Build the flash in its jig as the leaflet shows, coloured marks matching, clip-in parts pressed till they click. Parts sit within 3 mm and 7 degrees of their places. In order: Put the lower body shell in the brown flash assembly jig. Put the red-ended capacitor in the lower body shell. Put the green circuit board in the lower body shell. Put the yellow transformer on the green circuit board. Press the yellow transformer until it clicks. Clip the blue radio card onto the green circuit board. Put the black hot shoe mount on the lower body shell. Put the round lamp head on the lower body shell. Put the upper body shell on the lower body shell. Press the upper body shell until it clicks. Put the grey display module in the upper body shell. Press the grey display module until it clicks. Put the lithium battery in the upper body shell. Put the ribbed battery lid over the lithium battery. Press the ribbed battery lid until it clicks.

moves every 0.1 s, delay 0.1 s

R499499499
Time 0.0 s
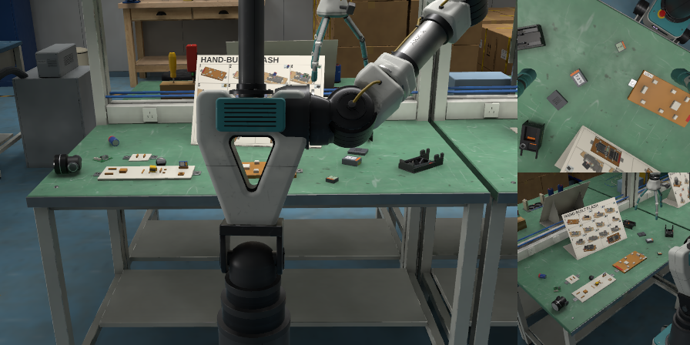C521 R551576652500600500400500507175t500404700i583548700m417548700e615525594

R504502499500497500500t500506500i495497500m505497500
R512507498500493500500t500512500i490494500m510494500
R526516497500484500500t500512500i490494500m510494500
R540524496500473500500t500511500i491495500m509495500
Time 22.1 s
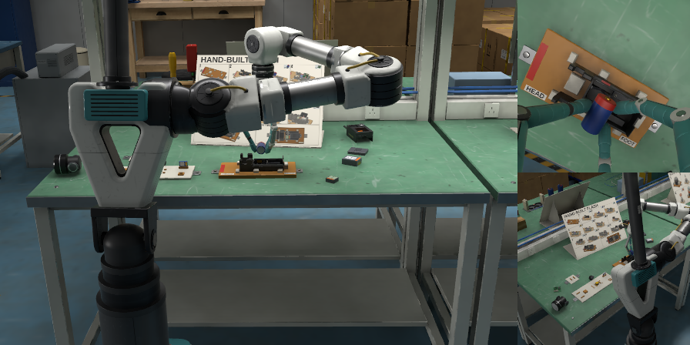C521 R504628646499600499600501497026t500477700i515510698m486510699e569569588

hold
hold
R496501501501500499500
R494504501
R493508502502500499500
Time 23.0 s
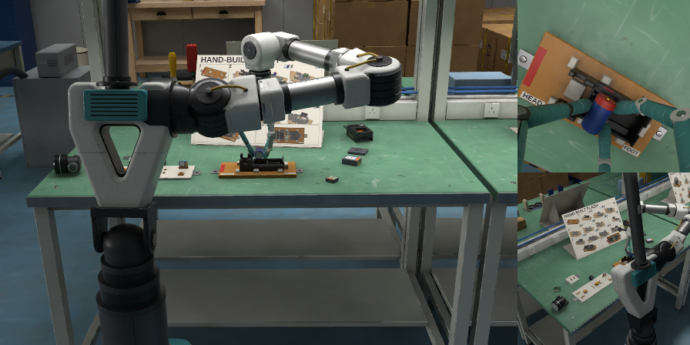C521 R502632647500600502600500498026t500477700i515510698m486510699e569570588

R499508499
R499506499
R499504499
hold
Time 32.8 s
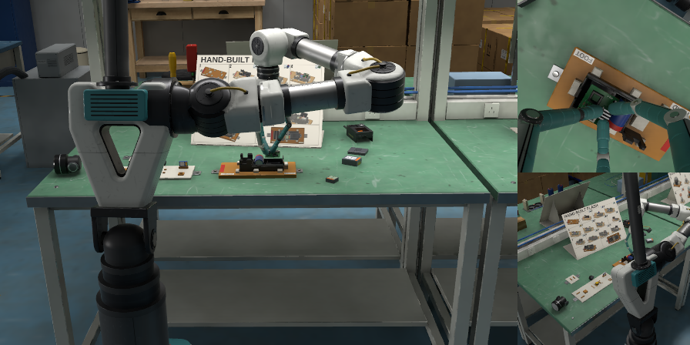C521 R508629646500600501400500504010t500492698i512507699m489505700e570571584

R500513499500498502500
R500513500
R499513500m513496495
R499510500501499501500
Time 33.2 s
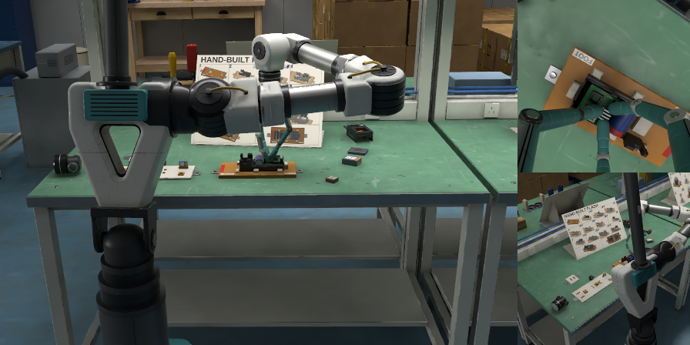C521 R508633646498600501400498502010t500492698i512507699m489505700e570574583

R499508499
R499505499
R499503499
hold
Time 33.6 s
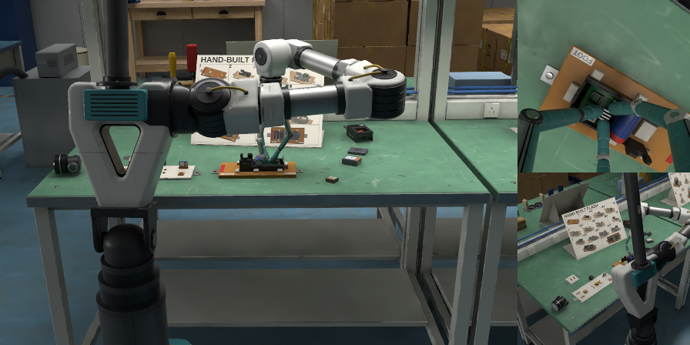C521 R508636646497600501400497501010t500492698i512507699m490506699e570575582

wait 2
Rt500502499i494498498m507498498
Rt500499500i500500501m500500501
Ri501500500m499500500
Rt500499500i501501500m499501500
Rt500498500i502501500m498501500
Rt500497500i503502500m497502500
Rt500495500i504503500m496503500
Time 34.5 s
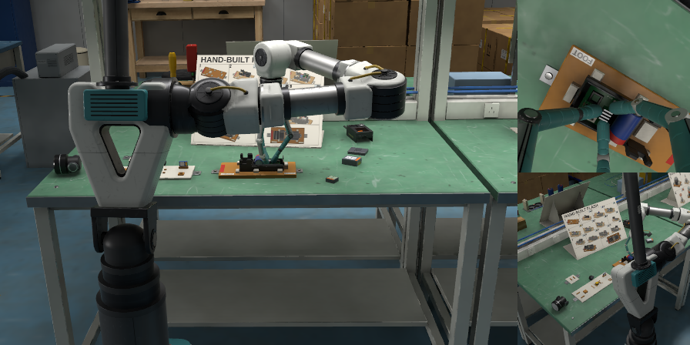C521 R508636646497600501400497501013t500490698i513507699m488506699e570575582

Rt500495500i505503500m495503500
Ri505503500m495503500
Rt500498501i505503501m495503501
R498493499
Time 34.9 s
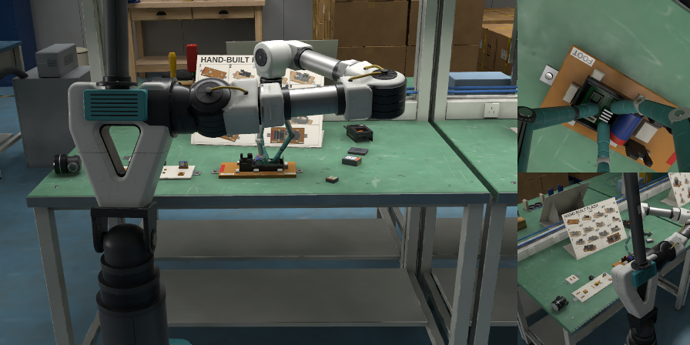C521 R508636646497600501400497501019t500486698i515508698m486508698e570575582

R497482499
R489467500500493499500t500501500i504503502
R477452501500480499500t500499500i498499500m501499500
R461451501500464498500i496498500m502499500e493459535
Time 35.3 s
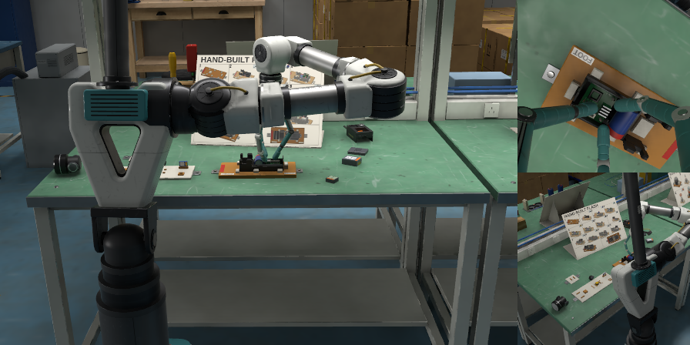C521 R506630646497600501400497498026t500485699i519511700m482510700e570571585

R448461502500451498500m503499500e488452544
R440476501500443497500t500499500e484451549
R438489501500439498500m501500500e479458552
R440496501500437498500e475465553
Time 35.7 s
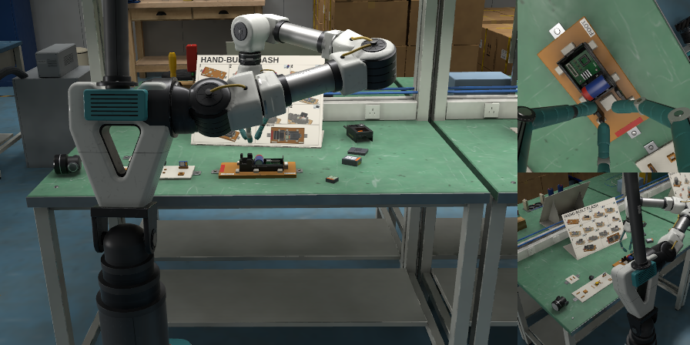C521 R490618646500600501416500446022t500483699i515509700m485509699e563554602

R442498501499437499500e473470552
R444499500499436499500
R445499500498436499500
R446500500498435499500
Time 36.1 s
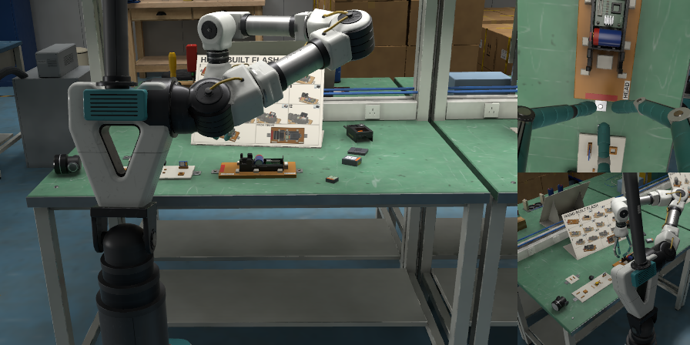C521 R472618646502600500474501404022t500483699i515509700m485509699e552543621

R446499501498435499500e460488552
R446499501497435499500e457489550
R445499501497436499500
R443500501496436499500
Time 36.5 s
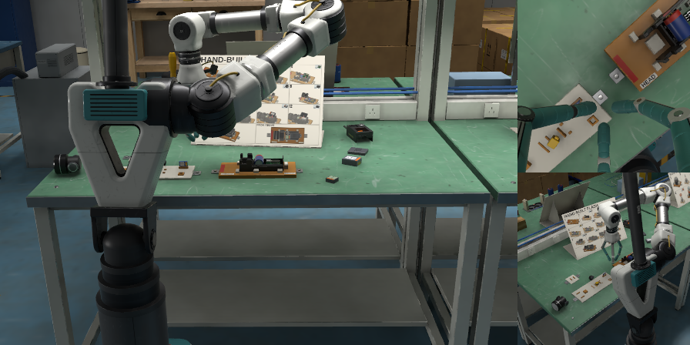C521 R454618646505600500546498411022t500483699i515509700m485509699e536538638

R441501501496436499500
R441505501496438499500e444506547
R442512500496442499500
R449521500496449499500
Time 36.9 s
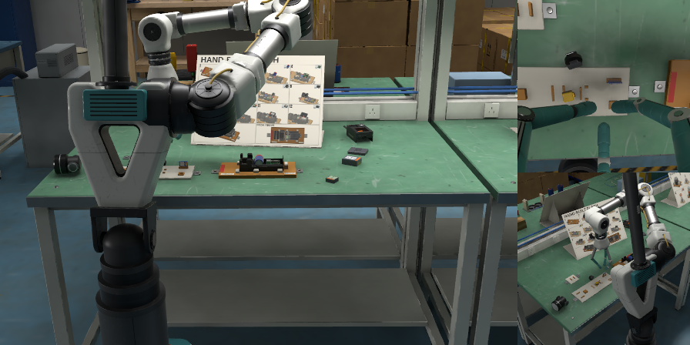C521 R435619646507600499593493465022t500483699i515509700m485509699e515539654

R460530499497458500500
R473533500498469500500
R486532499499480501500
R493524499499489501500
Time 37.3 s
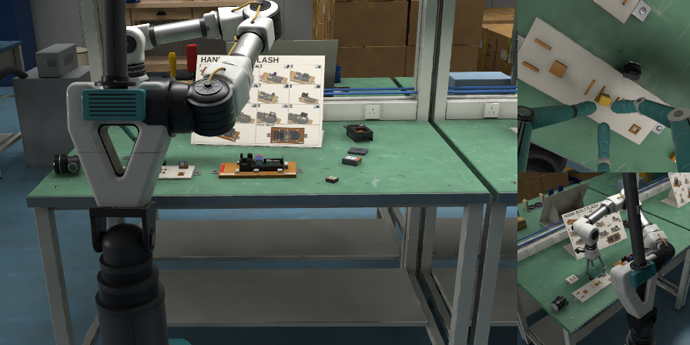C521 R423628645509600499599491511022t500483699i515509700m485509699e502546663

hold
hold
hold
hold
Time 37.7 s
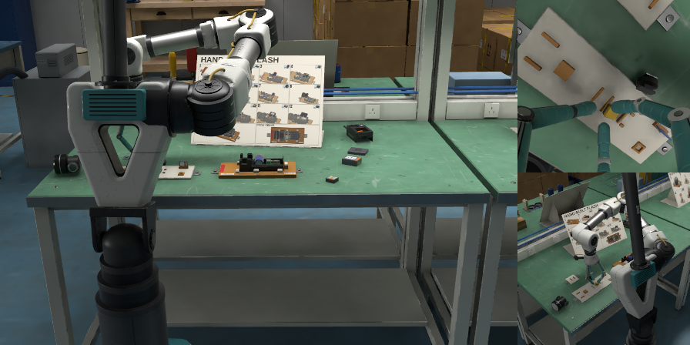C521 R422633645508600499598492518022t500483699i515509700m485509699e501549664

R499504498503500498500e495495500
R500508497505500496500
R500512496505500495500
R500513496504501496500
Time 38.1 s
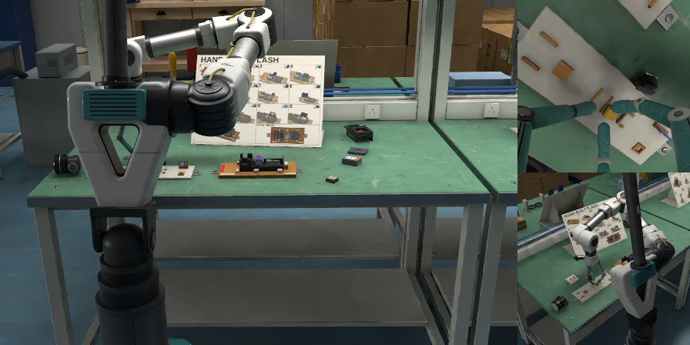C521 R422635645511599502598489517022t500483699i515509700m485509699e498547664

R500513498
R500510499
R500506499501500499500
R500502499
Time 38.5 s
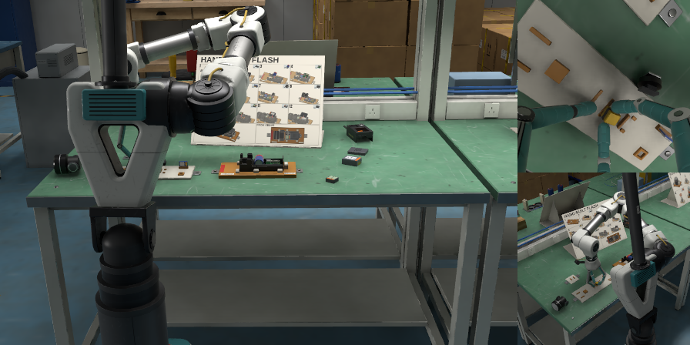C521 R422639645513599505598486516022t500483699i515509700m485509699e496548665

hold
R499499499
hold
hold
Rt500504501i496497500m504497500
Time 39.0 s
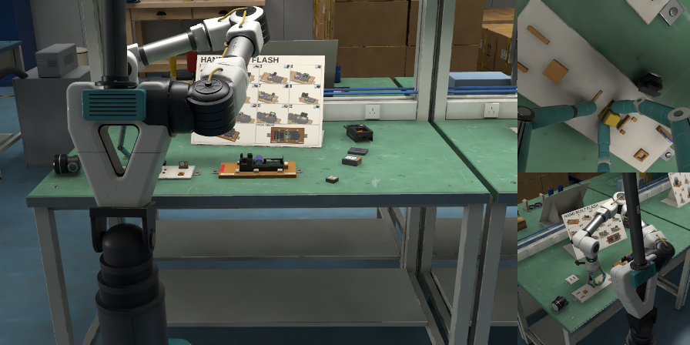C521 R423640644514599505598486516022t500483699i515509700m485509699e495548665

hold
Rt500504500i496497500m504497500
Rt500502499i497499499m503499499
Rt500505498i491496497m508496497
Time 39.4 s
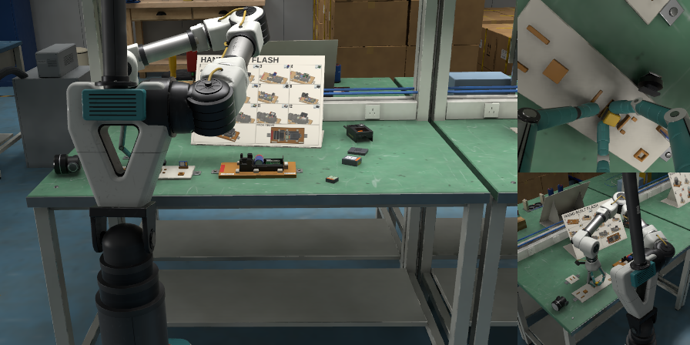C521 R423639644514599505598486516015t500488699i513507700m487507700e495548665

Rt500505498i490495496m509495496
hold
hold
hold
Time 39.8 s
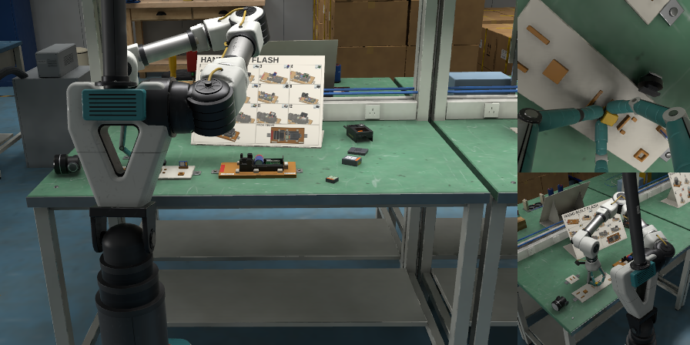C521 R423640644514599505598486516010t500493697i512504699m487504699e495548665

hold
R499493499
R499482499
R505464499
R516447497e529476480
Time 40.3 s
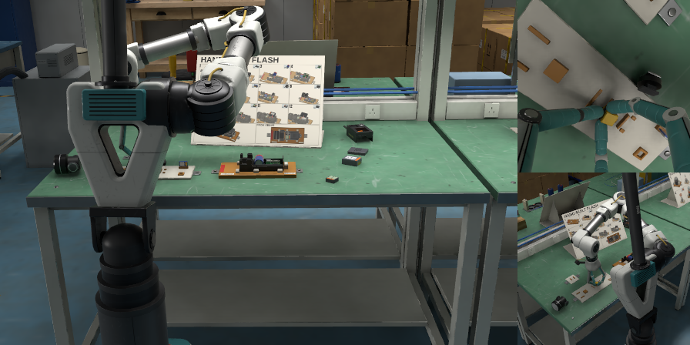C521 R423637645514599505598486517010t500493697i512504699m487504699e496546664

R535443495e549477471
R556453492e570488463
R573470490e583503455
R584485489e591518447
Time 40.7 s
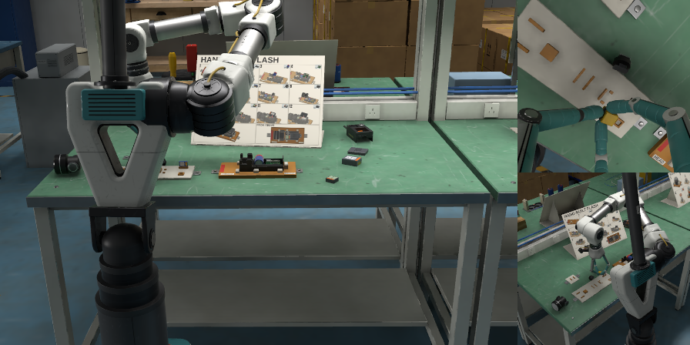C521 R435620644513599506598486516010t500493697i512504699m487504699e517540654

R587494488e591527438
R587498487e588534428
R587500488e581539417
R587500488e573542406
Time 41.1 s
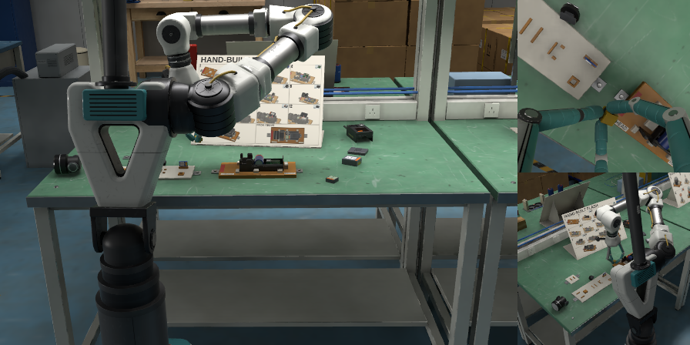C521 R465618642512599506598487516010t500493697i512504699m487504699e547550632

R580500488502503503500
R568499489507508509500
R556499489512512515500
R548499490515515520500
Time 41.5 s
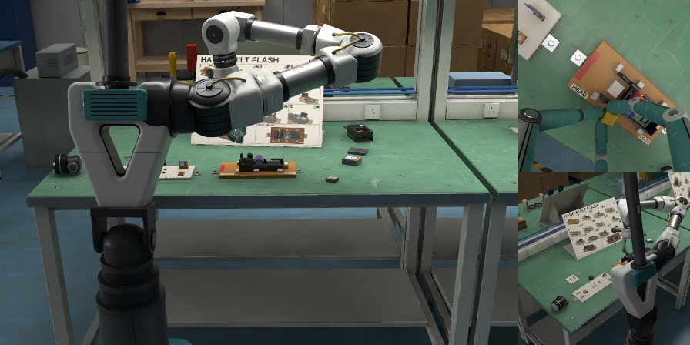C521 R490618640506599509599493511010t500493697i512504699m487504699e568567596

R541500491516517524500
R537501491516518526500
R535502492516519528500
R536504492516520533500
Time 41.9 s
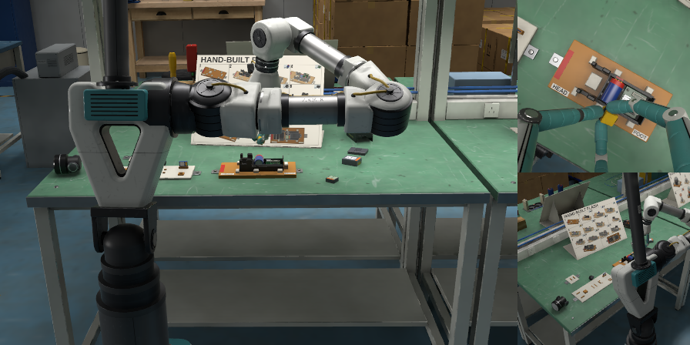C521 R503618639482595526598521494010t500493697i512504699m487504699e567587553

R539507491516521539500e436576399
R541513490516521545500e428579418
R541521491515520549500e428577441
R537530493512517548500e436564460
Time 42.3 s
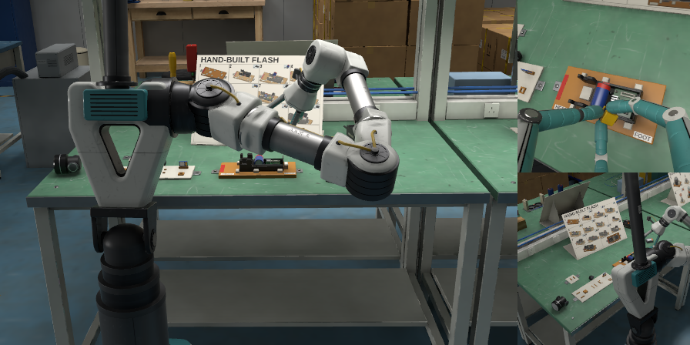C521 R516620638447568550569569479010t500493697i512504699m487504699e547612522

R529535494510513543500e450544474
R519536495507509534500e467522482
R511534497504506523500e483502486
R505526498502503512500e493494490
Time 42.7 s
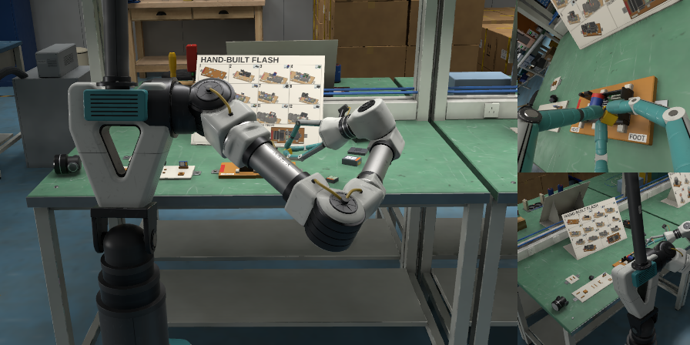C521 R522629637431539561532592478010t500493697i512504699m487504699e534622514

R502515499e500492495
R500506499500501501500e501496499
hold
hold
